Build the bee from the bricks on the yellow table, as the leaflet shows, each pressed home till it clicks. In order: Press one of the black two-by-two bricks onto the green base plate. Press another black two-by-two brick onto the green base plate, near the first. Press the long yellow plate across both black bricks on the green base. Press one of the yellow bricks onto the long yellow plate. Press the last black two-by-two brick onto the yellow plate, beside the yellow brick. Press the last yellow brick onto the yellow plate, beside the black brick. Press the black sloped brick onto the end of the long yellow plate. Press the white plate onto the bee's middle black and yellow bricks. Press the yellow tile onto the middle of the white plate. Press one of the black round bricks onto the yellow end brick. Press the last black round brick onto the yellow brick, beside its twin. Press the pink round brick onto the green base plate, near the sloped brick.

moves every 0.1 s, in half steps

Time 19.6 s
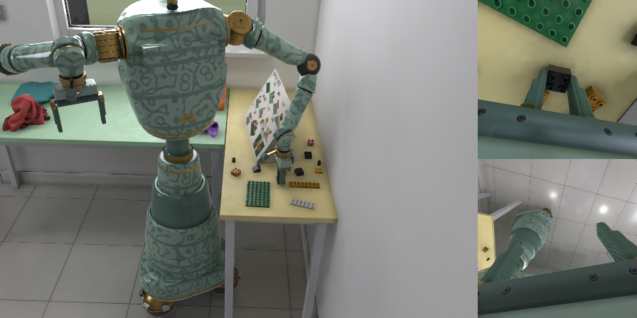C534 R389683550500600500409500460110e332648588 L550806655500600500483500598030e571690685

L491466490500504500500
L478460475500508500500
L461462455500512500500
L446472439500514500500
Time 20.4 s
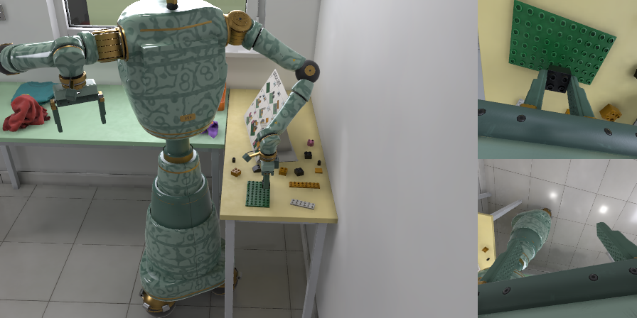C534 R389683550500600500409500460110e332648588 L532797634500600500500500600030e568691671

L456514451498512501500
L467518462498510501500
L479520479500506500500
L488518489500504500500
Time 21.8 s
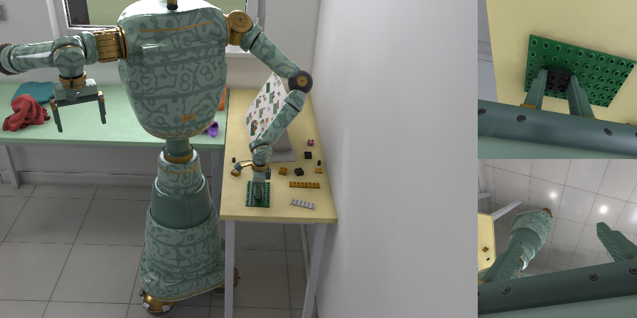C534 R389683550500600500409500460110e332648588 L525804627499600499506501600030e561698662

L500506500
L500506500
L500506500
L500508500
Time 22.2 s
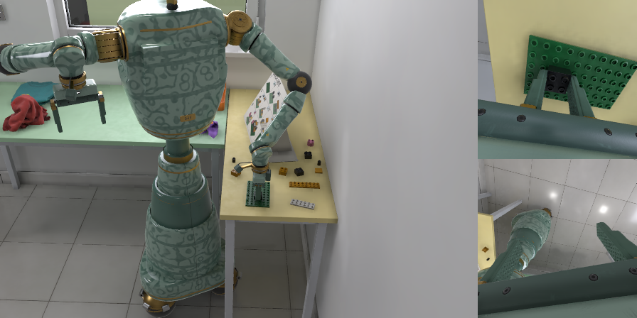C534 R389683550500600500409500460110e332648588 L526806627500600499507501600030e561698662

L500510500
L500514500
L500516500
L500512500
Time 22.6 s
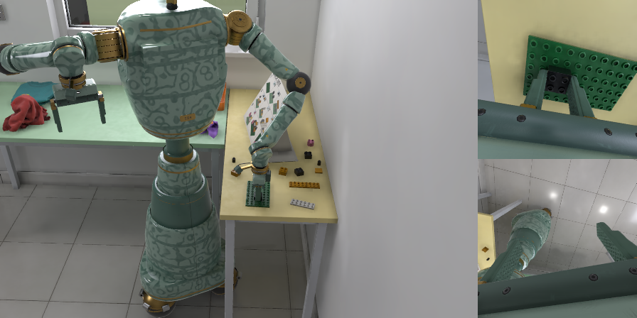C534 R389683550500600500409500460110e332648588 L526807627500600499507501600030e560699662

hold
L500504500
L500498500
L500496500
hold
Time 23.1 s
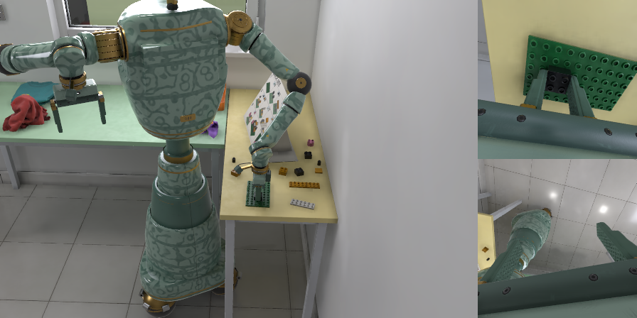C534 R389683549500600500409500460110e332648588 L526806627499600499507501600030e560699662

hold
hold
L500498500500500500512
hold
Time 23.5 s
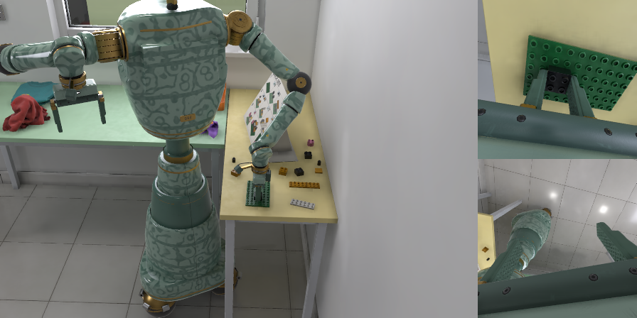C534 R389683550500600500409500460110e332648588 L526806627499600499507501600032e560699662

hold
hold
hold
L500488500
L501472504
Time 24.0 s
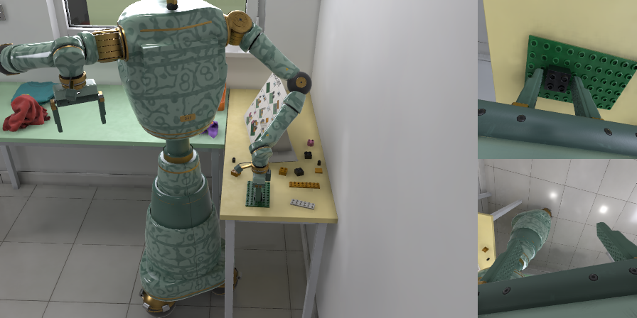C534 R389683550500600500409500460110e332648588 L526805627500600499507501600042e561698662

L510458512500494500500
L524450524500484500500
L545454545502468499500
L565462564502454499500
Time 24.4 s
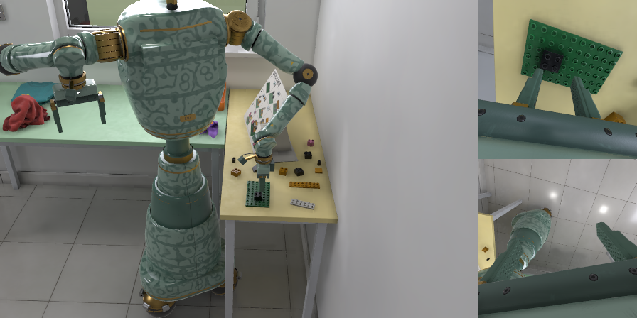C534 R389683550500600500409500460110e332648588 L530796632500600499495501600042e567692669

L579470574500446500500
L584476575500444500500
L584482575500444500500
L584488577502444499500e518454574
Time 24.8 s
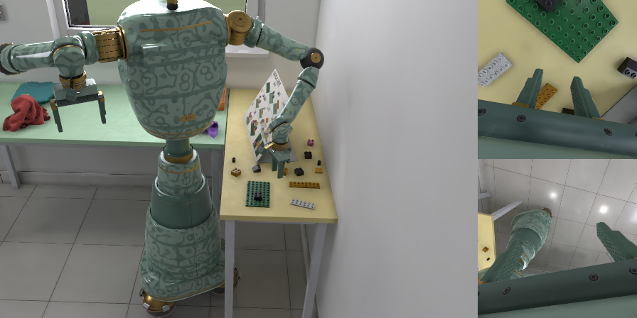C534 R389683550500600500409500460110e332648588 L547790647500600499457501590042e574683688

L584490577502444499500
L584492577500444500500
L581496580500446500500
L576498583500446500500
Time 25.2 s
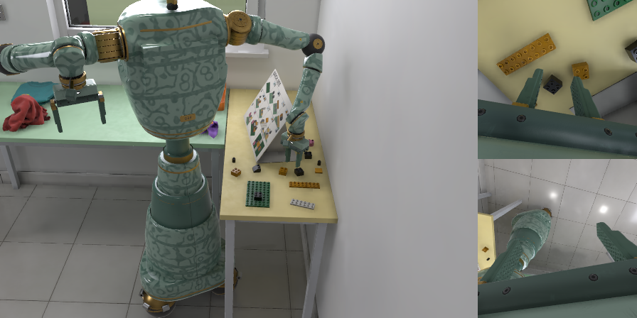C534 R389683550500600500409500460110e332648588 L564789663500600499425500566042e576675702

L571502587500444500500
L565504591500446500500
L558508595502446499500
L551512599502446499500
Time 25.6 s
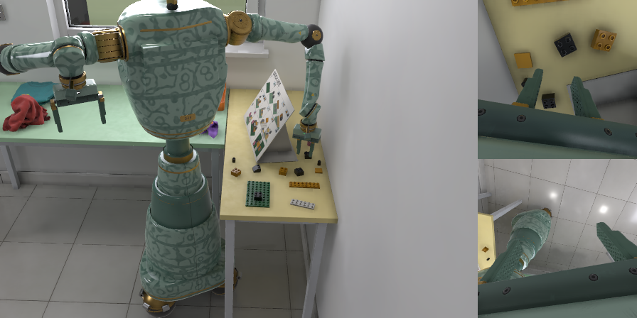C534 R389683550500600500409500460110e332648588 L578790682500600500405500532042e575670711

L539516593500452500500
L531518587500460500500
L522522571500478500500
L515526556
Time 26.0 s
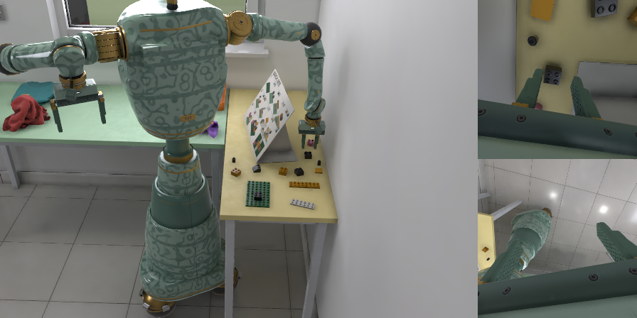C534 R389683550500600500409500460110e332648588 L585794699500600500400500504042e574670714

L507526536
L504522520
L502514508
hold
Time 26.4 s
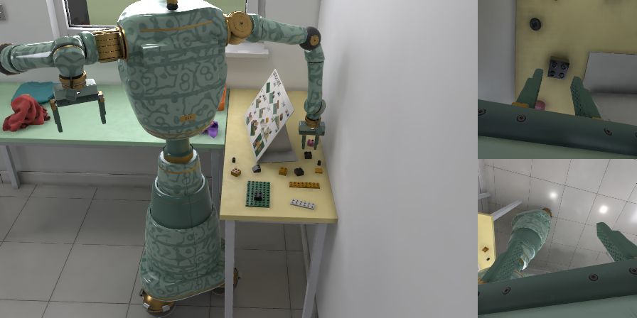C534 R389683550500600500409500460110e332648588 L586798704500600500400500504042e574673713

hold
hold
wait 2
L498498501
hold
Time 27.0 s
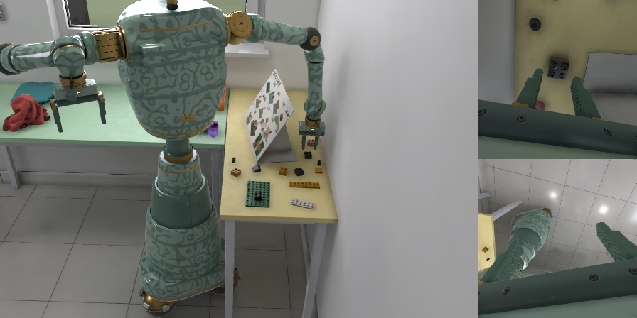C534 R389683550500600500409500460110e332648588 L586799704500600500400500504042e574674713

hold
hold
L499514498500496500500
L498528499500494500500
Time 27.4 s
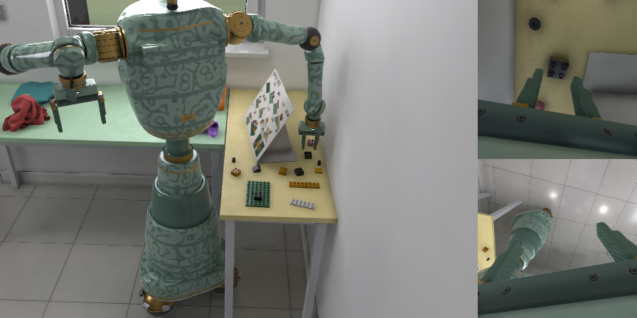C534 R389683550500600500409500460110e332648588 L586799704500600500400500503042e573674712

L498534499
L498532501500498500500
L498528501
L500520500
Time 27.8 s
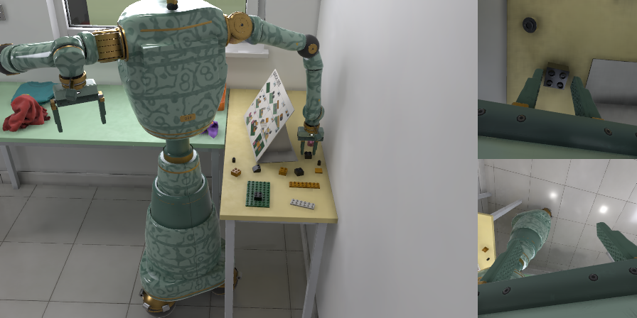C534 R389683550500600500409500460110e332648588 L585806704500600500400500501042e572681710

L500510500
hold
hold
L500500500500500500460
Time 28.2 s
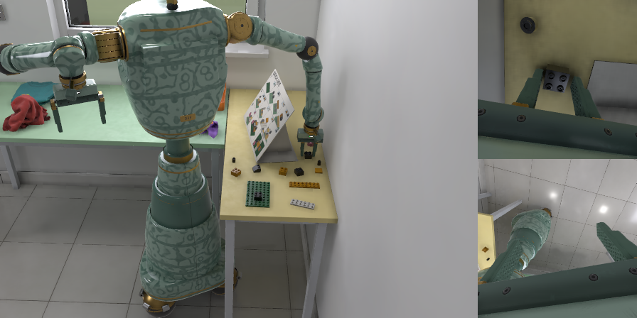C534 R389683550500600500409500460110e332648588 L585807704500600500400500501042e572682710

L500500500500500500460
L500500500500500500469
hold
L500498500
L499488498
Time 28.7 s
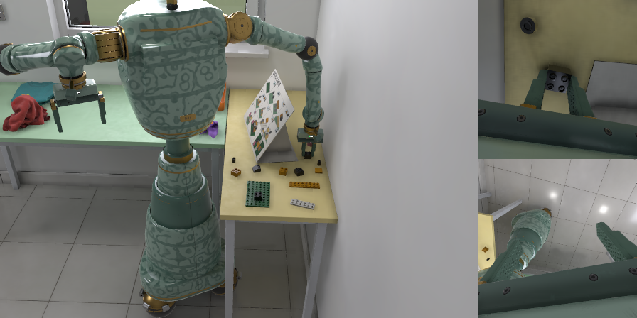C534 R389683550500600500409500460110e332648588 L585807704500600500400500501030e572682710

L501474491
L500464473
L497460449
L489462422
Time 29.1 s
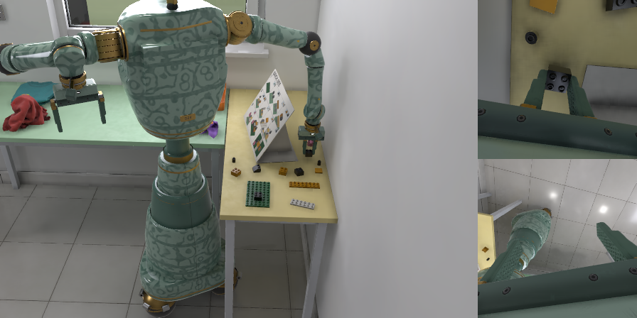C534 R389683550500600500409500460110e332648588 L585801699500600500400500501030e574676709

L481466405500502500500
L473474397
L462480395
L449484396500502500500
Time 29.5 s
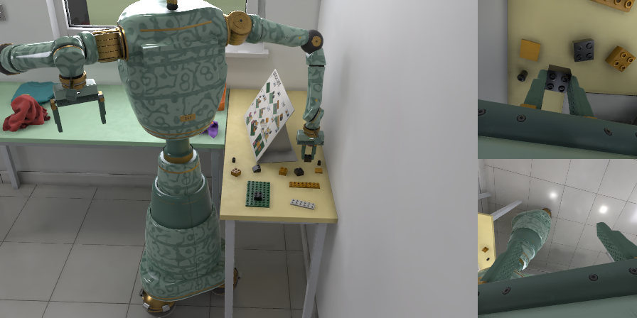C534 R389683550500600500409500460110e332648588 L580795678499600500400499502030e575674706

L439488402
L428492409e502520453
L420494416498502501500e501522448
L412498424
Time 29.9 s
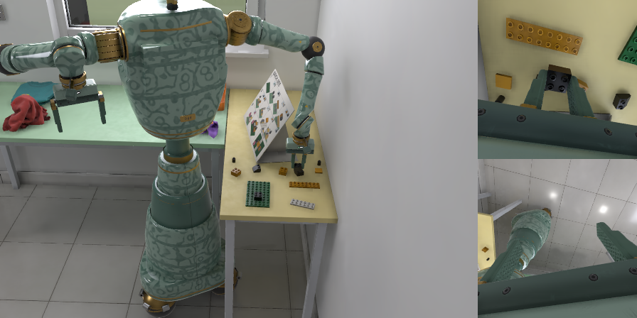C534 R389683550500600500409500460110e332648588 L565793659500600500400500504030e576678697

L407502434
L400508447500502500500
L396510454
L400516466498502501500
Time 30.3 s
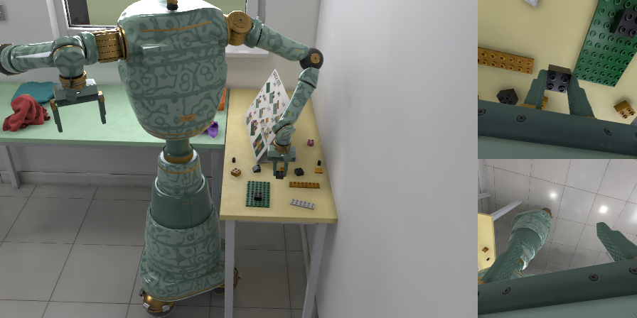C534 R389683550500600500409500460110e332648588 L545795647500600500400500505030e573686686

L407520476
L421526489500502500500
L439528493
L464528498
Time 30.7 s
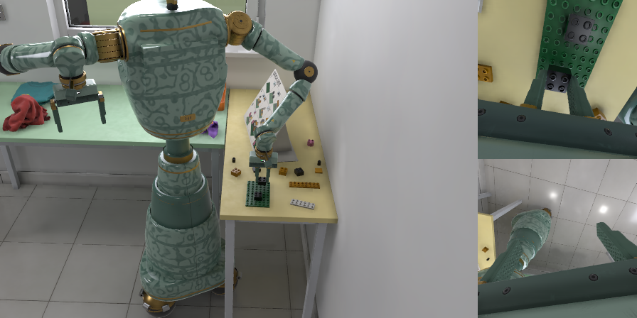C534 R389683550500600500409500460110e332648588 L529800643500600500400500507030e567696678

L481524500e487516485
L492514500
hold
L501500502
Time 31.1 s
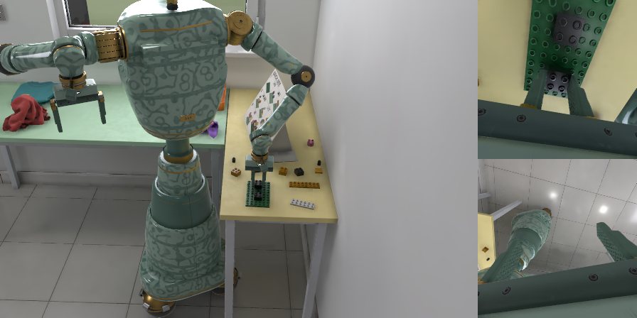C534 R389683550500600500409500460110e332648588 L526803643500600500400500507030e565698676

hold
hold
hold
L502500501
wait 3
L502502499
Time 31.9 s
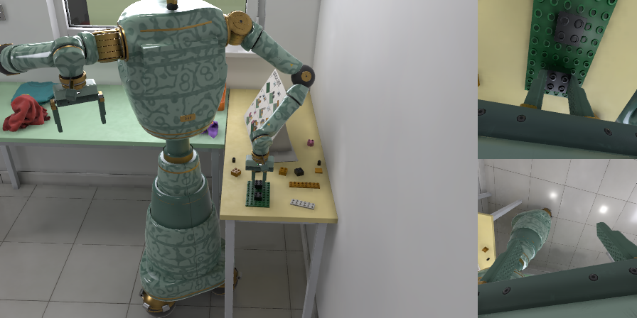C534 R389683550500600500409500460110e332648588 L527803643500600500400500507030e566698677

L501504498
L501506498
L500506500
L501504502
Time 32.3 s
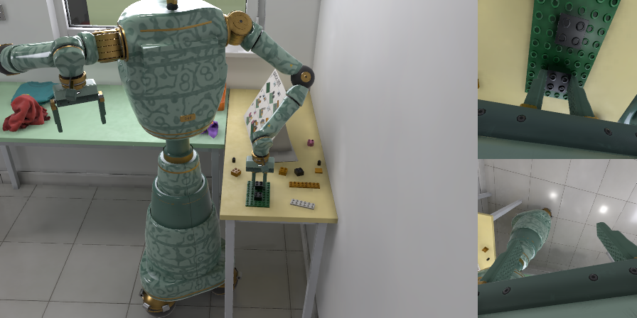C534 R389683550500600500409500460110e332648588 L527804643500600500400500507030e565699676

L501504502
L500506500
L500508500
L500512500
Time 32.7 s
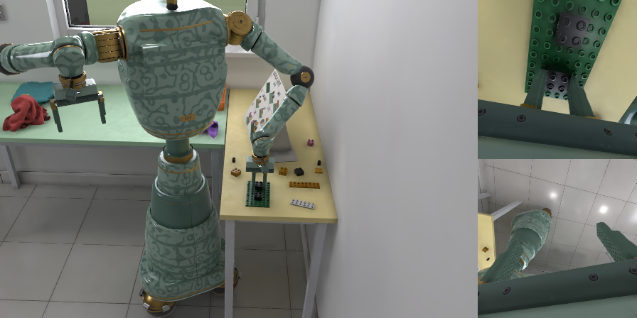C534 R389683550500600500409500460110e332648588 L527805643499600500400499507030e565699676

L500518500
L500522500
L500524500
hold
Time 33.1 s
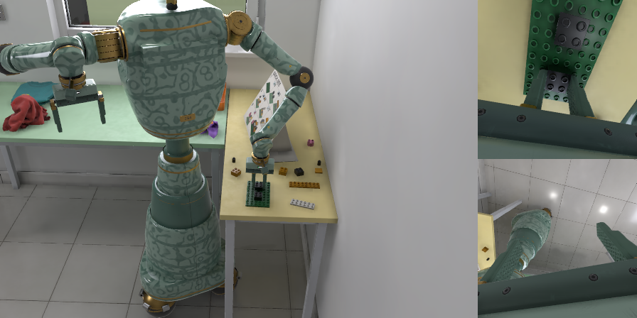C534 R389683550500600500409500460110e332648588 L527806643499600500400499507030e564700676

hold
L500508500
L500502500
L500500500
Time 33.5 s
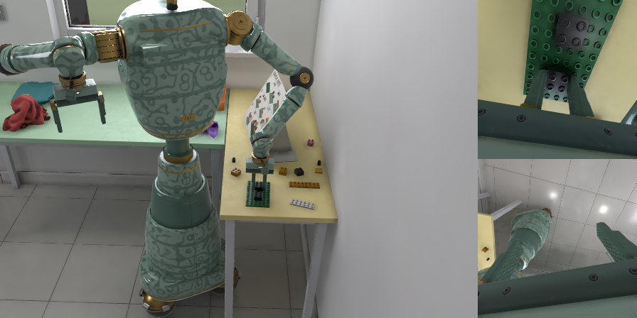C534 R389683550500600500409500460110e332648588 L527806643500600500400500507030e564700676

hold
hold
L500500500500500500512
hold
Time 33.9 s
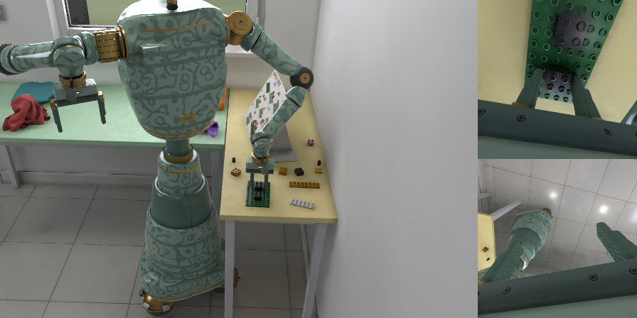C534 R389683550500600500409500460110e332648588 L527806643500600500400500507042e564700676

hold
hold
L500492500
L500480500
L509466501499490498513
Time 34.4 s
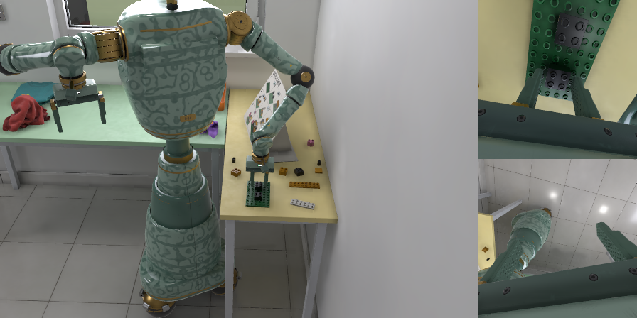C534 R389683550500600500409500460110e332648588 L527803643500600500400500506042e565699676

L520456504500472500500
L538456507500454500500
L557466510500442500500
L569478512500438500500
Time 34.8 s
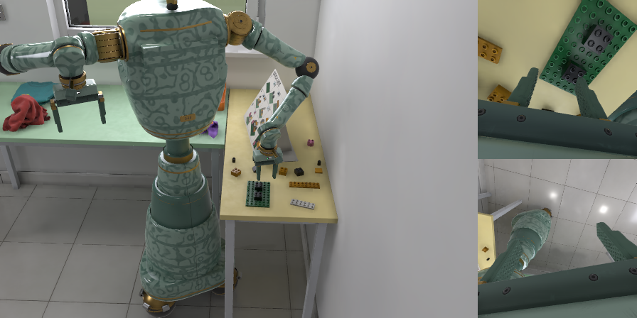C534 R389683550500600500409500460110e332648588 L536795644500600499404500472055e570693683

L575486513500436500500e518466532
L576492515500436500500
L575496513500436500500
L576500515500436500500
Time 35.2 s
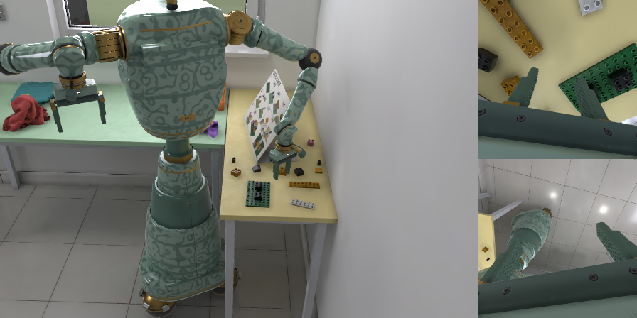C534 R389683550500600500409500460110e332648588 L552794647500600500427500432055e573687690

L575502513500438500500
L575508513500436500500
L575512513502436499500
L568518511500440500500
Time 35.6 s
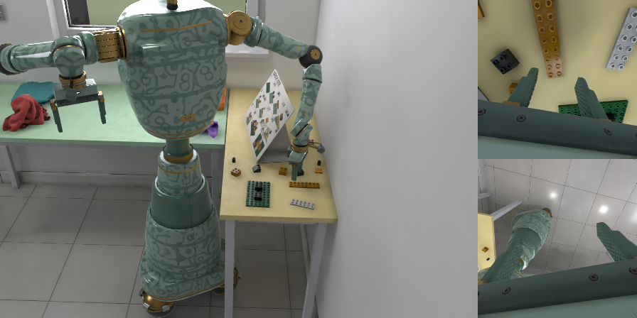C534 R389683550500600500409500460110e332648588 L567796649500600500465500407055e574685693

L557522510499448498500
L542526506499456498500
L524526503500468500500
L511518503500480500500
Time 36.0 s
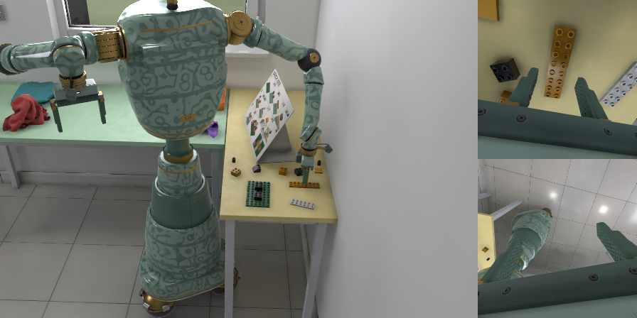C534 R389683550500600500409500460110e332648588 L575801651500600500493500400055e572688692

hold
hold
L498500501
hold
hold
